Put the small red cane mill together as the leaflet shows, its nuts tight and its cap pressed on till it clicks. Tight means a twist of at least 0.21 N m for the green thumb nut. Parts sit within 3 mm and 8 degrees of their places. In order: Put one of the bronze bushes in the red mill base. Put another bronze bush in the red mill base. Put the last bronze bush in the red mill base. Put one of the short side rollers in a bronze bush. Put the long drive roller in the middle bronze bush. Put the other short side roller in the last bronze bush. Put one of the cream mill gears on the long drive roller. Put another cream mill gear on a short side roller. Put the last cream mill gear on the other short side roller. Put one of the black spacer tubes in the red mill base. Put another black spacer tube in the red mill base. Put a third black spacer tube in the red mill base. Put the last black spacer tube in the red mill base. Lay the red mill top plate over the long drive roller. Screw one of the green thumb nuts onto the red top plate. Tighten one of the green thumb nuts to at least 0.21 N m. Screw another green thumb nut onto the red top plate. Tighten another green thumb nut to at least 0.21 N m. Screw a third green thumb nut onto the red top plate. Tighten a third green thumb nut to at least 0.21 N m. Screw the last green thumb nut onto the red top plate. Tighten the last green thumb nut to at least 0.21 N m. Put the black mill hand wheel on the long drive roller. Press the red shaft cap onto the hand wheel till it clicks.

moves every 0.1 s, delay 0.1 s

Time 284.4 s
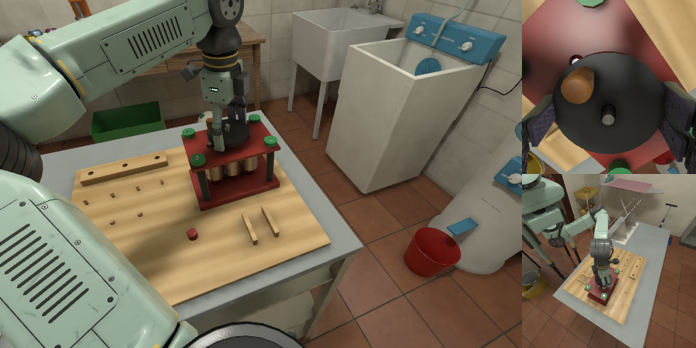C544 R480581366500600500530500595091e429538294 E490545

R500501500500498500504
R500501500500494500500
R500501500500491500500e499504502
R500501500500490500500e496511504
R500501501500492500500e497511505
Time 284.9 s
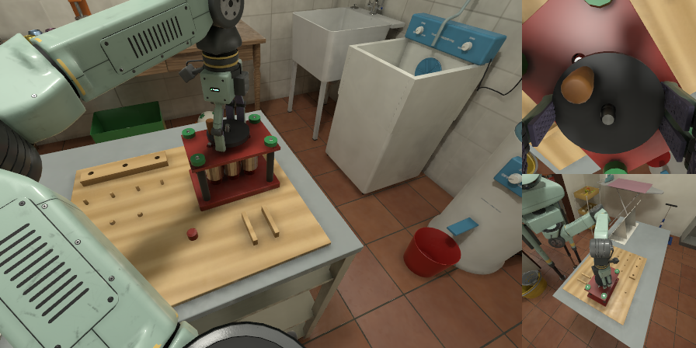C544 R480581366500600500523500597091e429538294 E490545

hold
R501501500500499500514
hold
hold
hold
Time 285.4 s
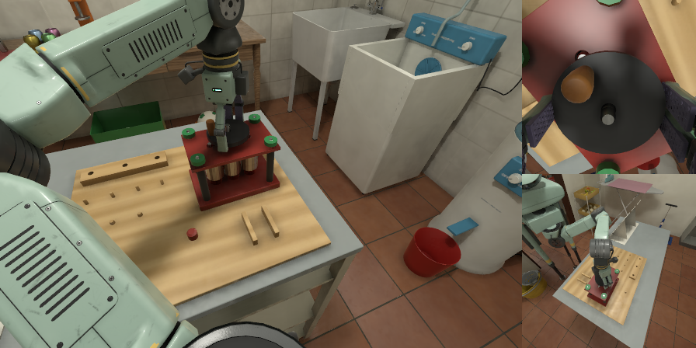C544 R480581366500600500516500599096e428540295 E490545

R500499500
hold
hold
hold
R500491500
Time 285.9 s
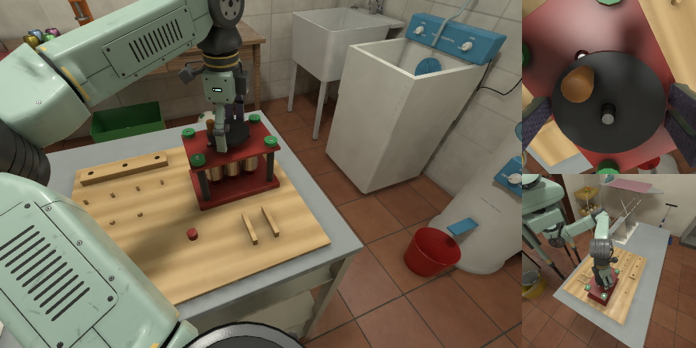C544 R480581366500600500516500599105e428540295 E490545

R500480500
R500472500
R500471499500501500500
R500479491500506500500
R499490481500512500460
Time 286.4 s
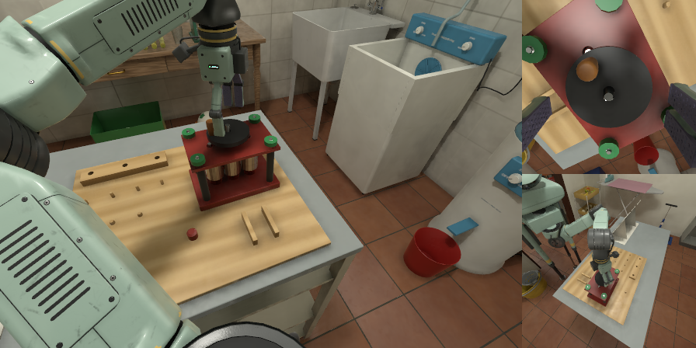C544 R480570365500600500517500599106e431536295 E490545

R496499467500522500460
R493503457500529500460e476517477
R490505458500528500460
R488506463499526500460
R484509464499527500460e481509468
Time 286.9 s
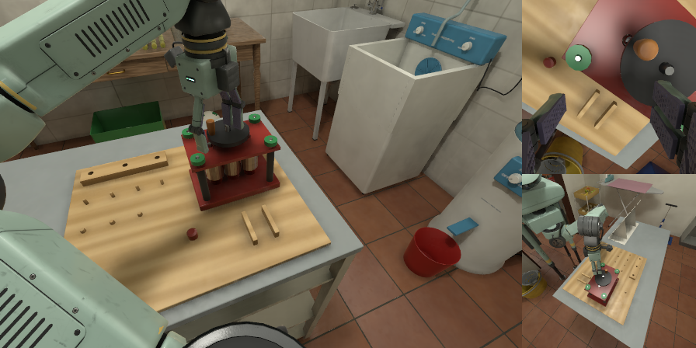C544 R477570347500600501556499583078e422540285 E490545

R481513462499529500465e480510462
R476521461499530500500e481510454
R473531464499529500500e483512449
R475541472499525500500e487511451
R480547479499519500500e490514462
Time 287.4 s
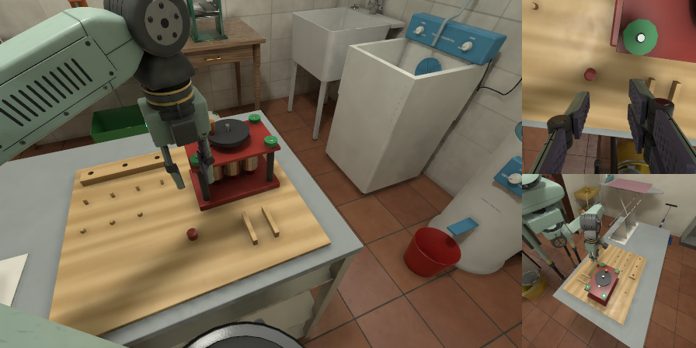C544 R466581329500600501589500545038e412546264 E490545

R486550487499513500500e491521477
R492548493499507500500
R497540497
R499527499500501500500
R500513500
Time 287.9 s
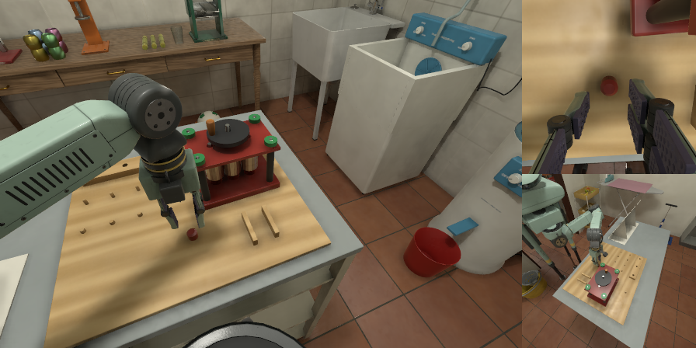C545 R461604324500600500595500530038e408557252 E490545

R500504500
R500500500
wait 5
R500510499
R500520499
R501523499
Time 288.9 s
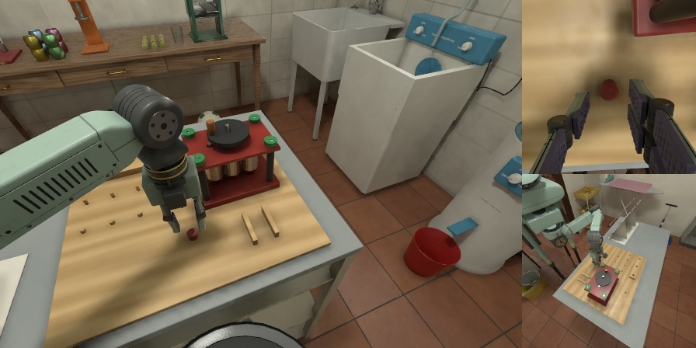C544 R461607324500600500596500529038e407559252 E490545

R500520500
R500512500
hold
hold
R500500500500500500473
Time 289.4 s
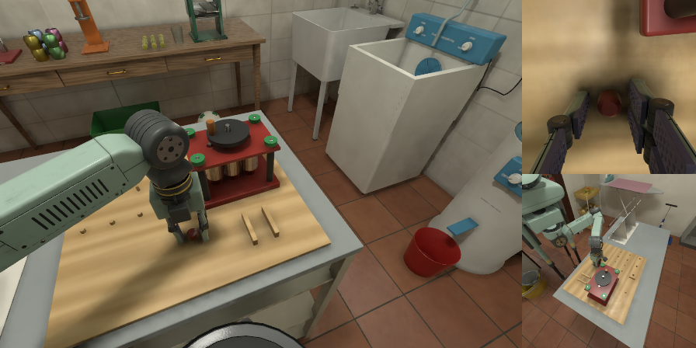C544 R461615323500600500596500529038e406563252 E490545

hold
hold
hold
hold
hold
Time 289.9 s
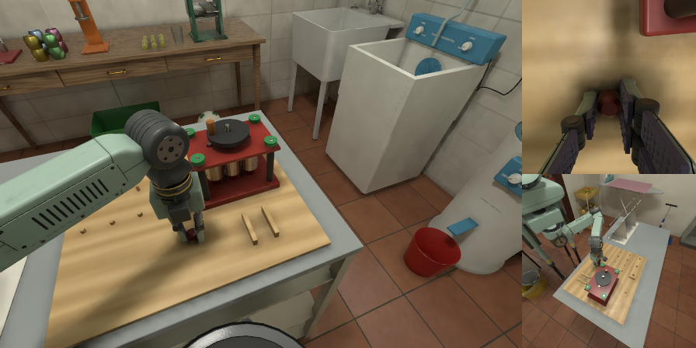C544 R461616323500600500596500529020e406563252 E490545

hold
hold
hold
hold
R500489500
R500477500
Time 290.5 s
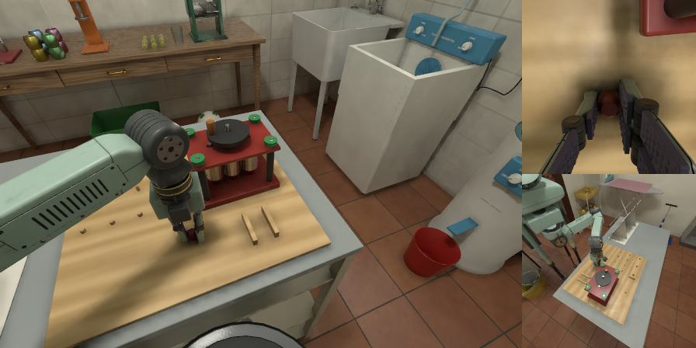C544 R461616323500600500596500529020e406563252 E490545

R500463500
R500454500
R500448504500502500500
R500446508500505500500
R501446514499510500500e508480521
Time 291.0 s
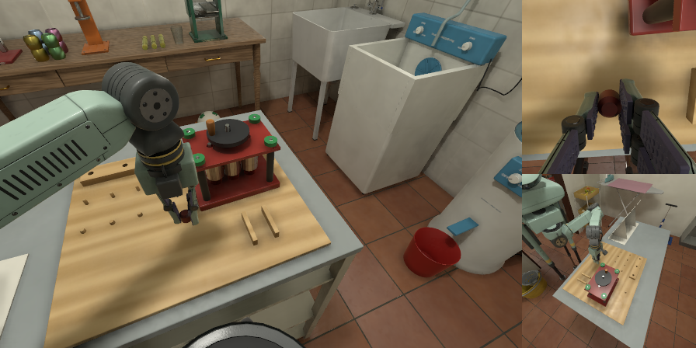C544 R461596324500600500596500529020e409553252 E490545

R501449521499514500500
R503455530500520500500
R506461537500525500500
R511468543500530501500e521477542
R516477546500533501500e524479543
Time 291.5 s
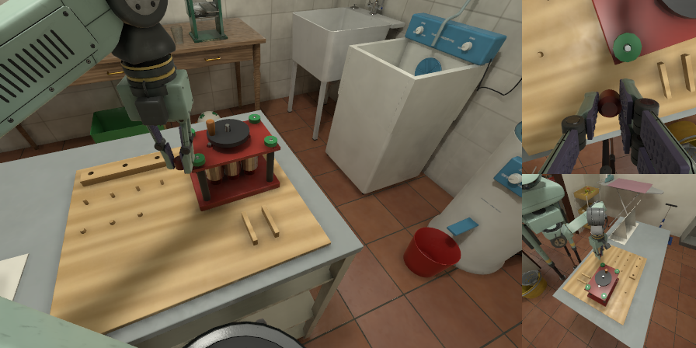C544 R462571336501600500600499499020e414544268 E490545

R523483548501536501500
R528489548501537500500
R529495542501534500500
R528500534501530500500
R521506523501522500500
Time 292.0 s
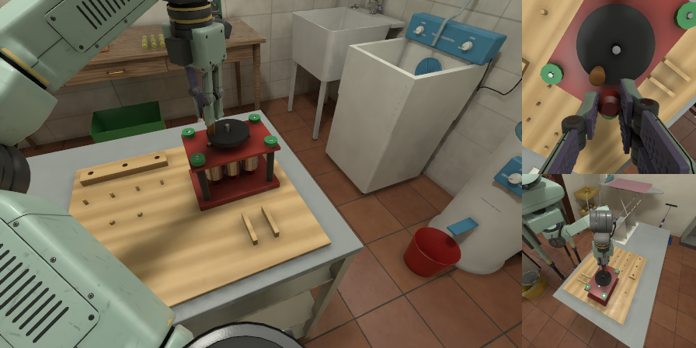C545 R474562359500600499582499442020e427539292 E490545

R512512512501512500500
R505518505501505500500
R502519501
R500513501
hold
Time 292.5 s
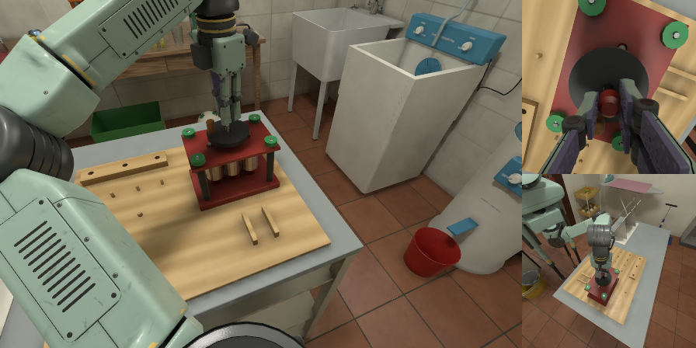C544 R480568366500600500567500426020e430543300 E490545

R500500500
hold
hold
R500503499
R500506499
R500508500
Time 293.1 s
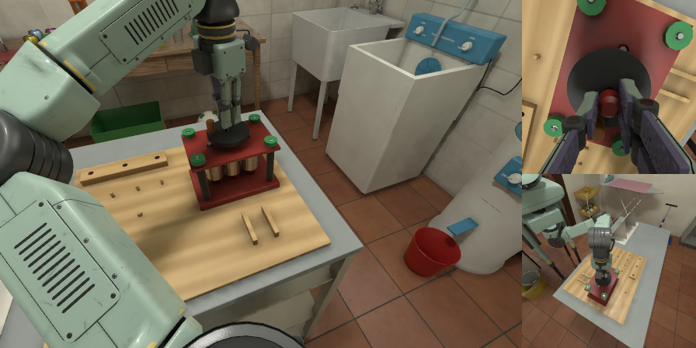C544 R480570366500600500567500426020e430544299 E490545

R500508500
R500508500
R500507500e498497496
R500507500e499493494
R500507500e499493494
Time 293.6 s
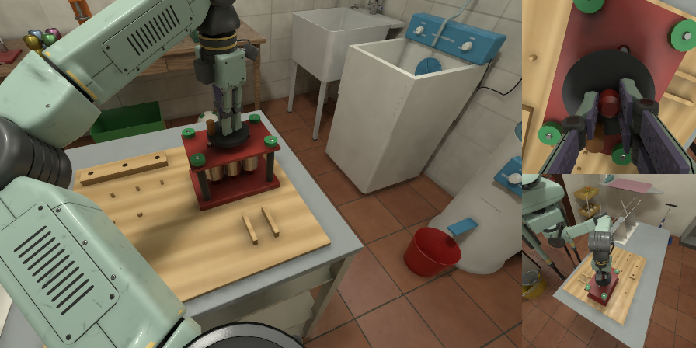C544 R480574366500600500567500426020e429545299 E490545

R500505500e500496497
R500501500
R500500500
R500499500
R501498500
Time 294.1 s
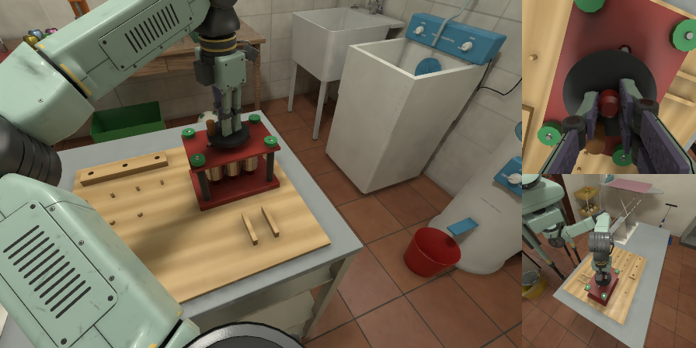C544 R480574366500600500567500426020e429542297 E490545

hold
hold
hold
R500500500
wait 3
R500500500500500500514
R500500500500500500511
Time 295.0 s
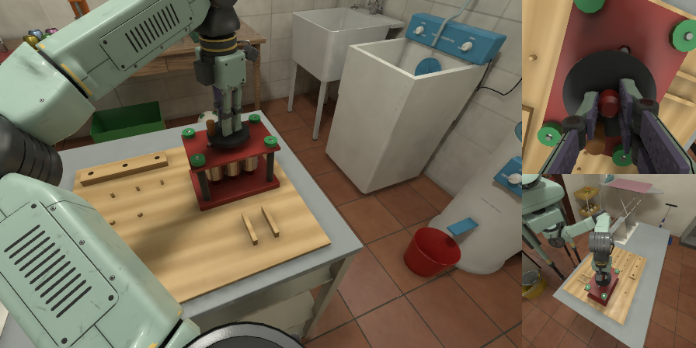C544 R480574366500600500567500426020e429542297 E490545

hold
hold
hold
hold
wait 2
R500489500
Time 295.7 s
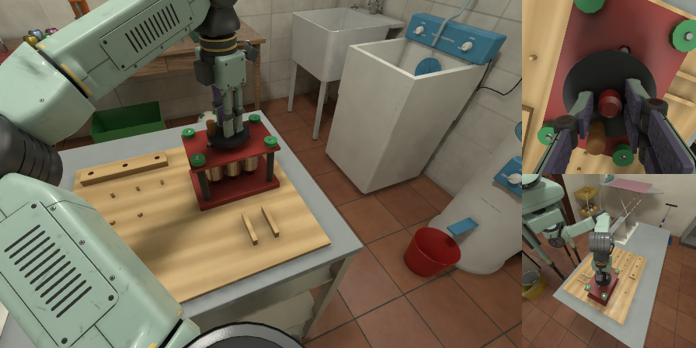C544 R480574366500600500567500426031e429543297 E490545

R500479499
R499474497
R496476493500500500540
R487481482500500500540
R479486469500500500540
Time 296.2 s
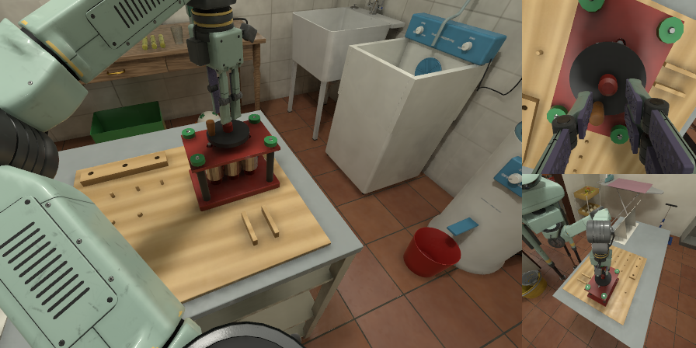C545 R479564364500600500567500426035e431538296 E490545

R472492458500500500540
R469496452499500500534
R468499452
R470501456e482499448
R476502465e488497455
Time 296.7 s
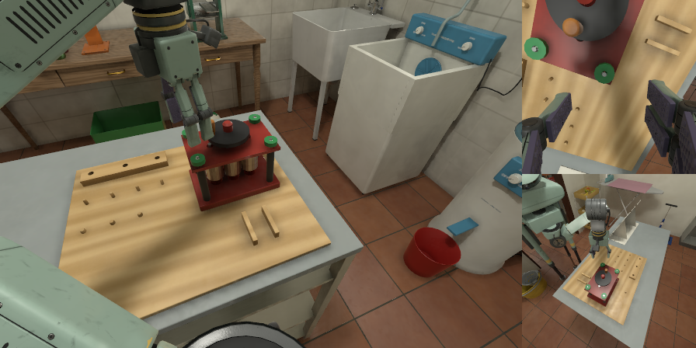C544 R464561341500600501567501426077e419540277 E490545

R484501475e493499469
R493501488
R497501496
hold
R500500500500500500500
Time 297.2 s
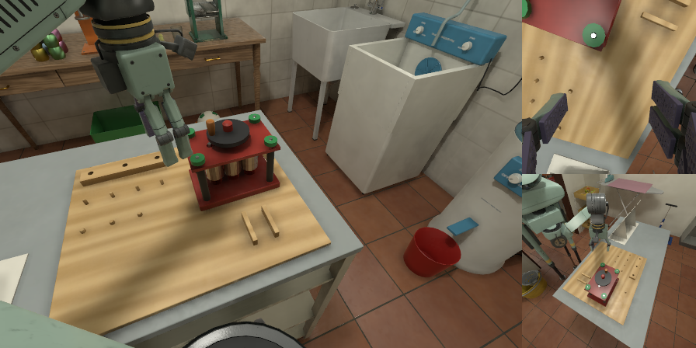C544 R458561333500600500567500426080e416539263 E490545

hold
hold
hold
hold
hold
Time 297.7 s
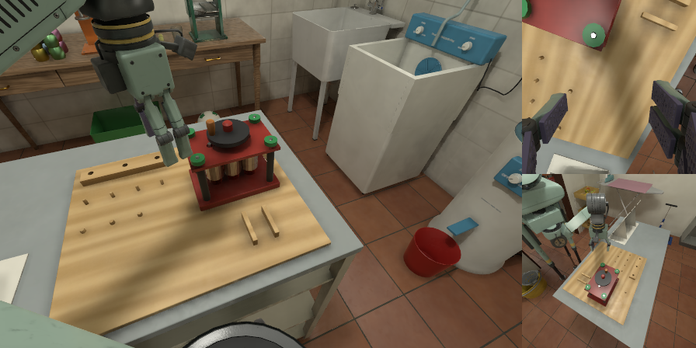C544 R458561333500600500567500426080e416539263 E490545

hold
hold
hold
hold
hold
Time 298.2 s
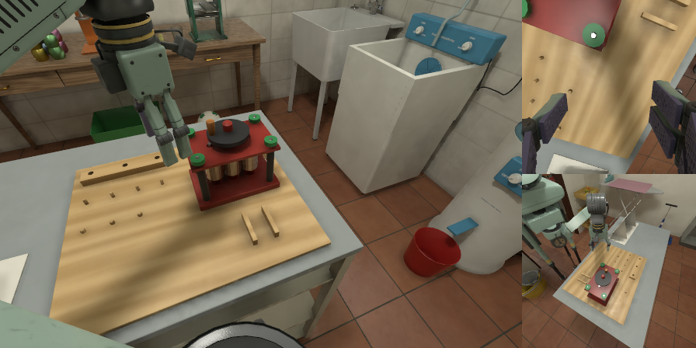C544 R458561333500600500567500426080e416539263 E490545

done
